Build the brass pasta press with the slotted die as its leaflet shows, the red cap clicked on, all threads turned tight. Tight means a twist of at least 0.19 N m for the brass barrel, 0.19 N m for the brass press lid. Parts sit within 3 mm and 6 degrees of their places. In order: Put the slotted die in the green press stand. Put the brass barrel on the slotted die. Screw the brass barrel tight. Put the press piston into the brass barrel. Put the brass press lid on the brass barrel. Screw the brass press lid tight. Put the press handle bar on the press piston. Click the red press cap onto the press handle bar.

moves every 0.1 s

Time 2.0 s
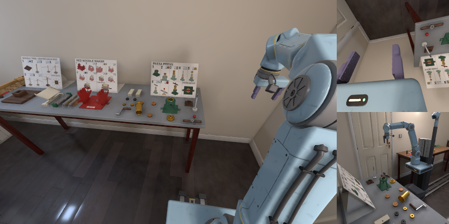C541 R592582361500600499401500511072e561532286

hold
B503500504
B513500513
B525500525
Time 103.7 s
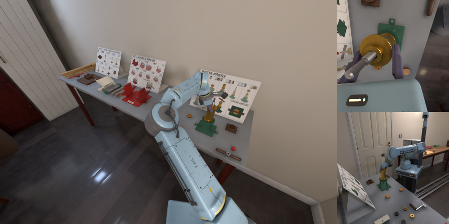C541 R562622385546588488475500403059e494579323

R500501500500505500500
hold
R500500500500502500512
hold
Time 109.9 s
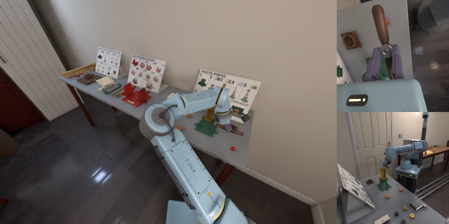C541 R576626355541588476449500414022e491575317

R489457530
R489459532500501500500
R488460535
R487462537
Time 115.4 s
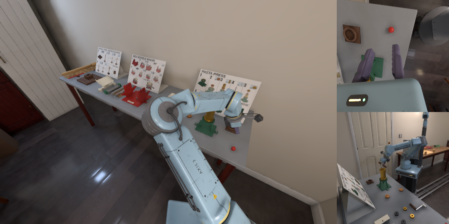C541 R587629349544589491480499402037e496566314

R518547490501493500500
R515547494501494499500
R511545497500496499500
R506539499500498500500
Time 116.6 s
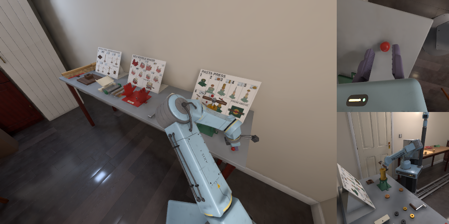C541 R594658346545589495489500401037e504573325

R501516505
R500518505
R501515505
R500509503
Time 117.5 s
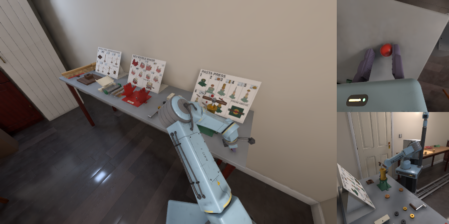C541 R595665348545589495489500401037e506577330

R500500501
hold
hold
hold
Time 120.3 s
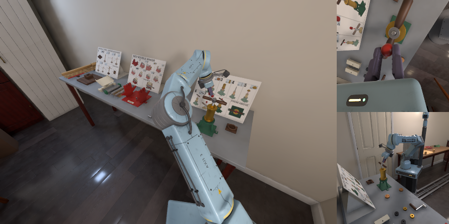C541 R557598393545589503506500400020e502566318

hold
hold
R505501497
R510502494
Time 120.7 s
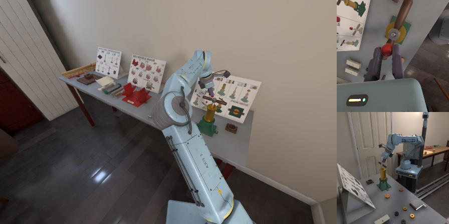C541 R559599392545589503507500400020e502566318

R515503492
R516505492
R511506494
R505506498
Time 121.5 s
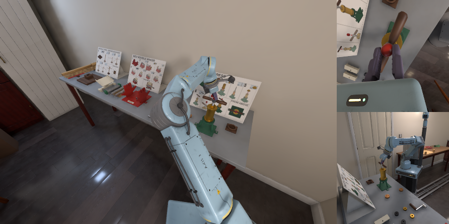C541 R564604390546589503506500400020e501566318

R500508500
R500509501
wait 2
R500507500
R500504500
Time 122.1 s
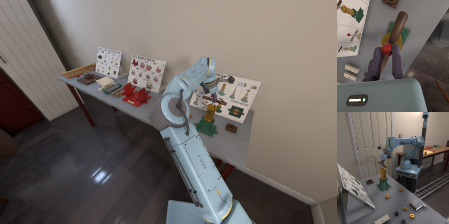C541 R564604390546589504506501400020e500567318

R501500501
R501497500
R500494500
R500493500
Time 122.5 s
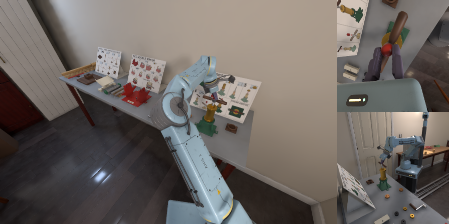C541 R564603390545589503506500400020e501566318

hold
R500498500
hold
hold
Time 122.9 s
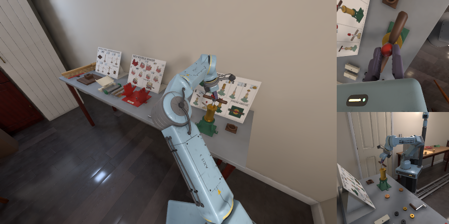C541 R564602390545589503506500400020e502566318

R500502500
R500504500
R500504500
R500503500
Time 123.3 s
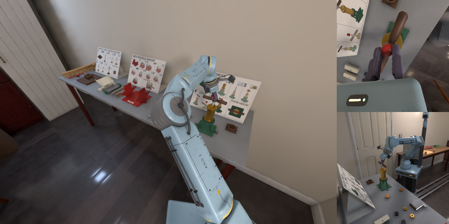C541 R564603390545589503506500400020e501566318

R500502500
hold
hold
R500500500500500500515
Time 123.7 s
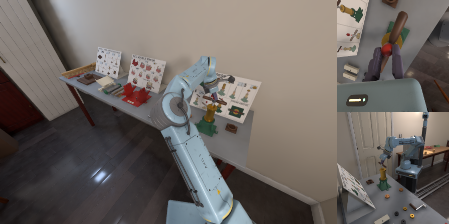C541 R564604390545589503506500400020e501566318

hold
hold
hold
R500500499
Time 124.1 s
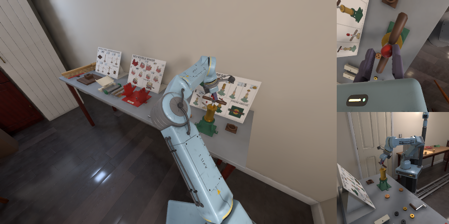C541 R564604390545589503506500400036e501566318

R500500496
R500499494
R498493495
R496485498
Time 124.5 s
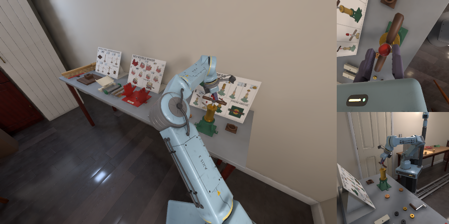C541 R564601388545589503506500400036e501565317

R494474499
R490466499500500499500
R485466499
R480472499500500499500
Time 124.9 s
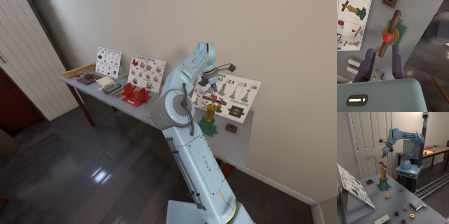C541 R558588388546589503507500400036e503561314

R480485499
R483496499
R490500500
hold
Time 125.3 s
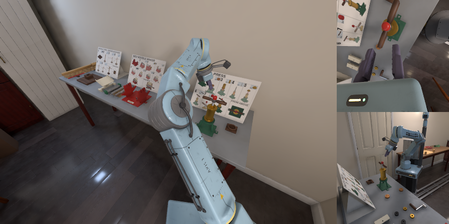C541 R553585387547588503507500400036e501560312

R500500500
hold
hold
hold
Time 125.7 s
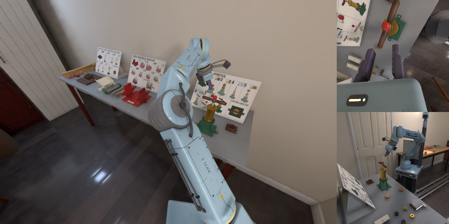C541 R552585387546588503507500400036e501560312

hold
hold
hold
hold
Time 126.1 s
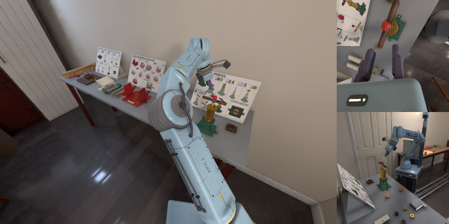C541 R553585387546588503507500400036e501560312

done
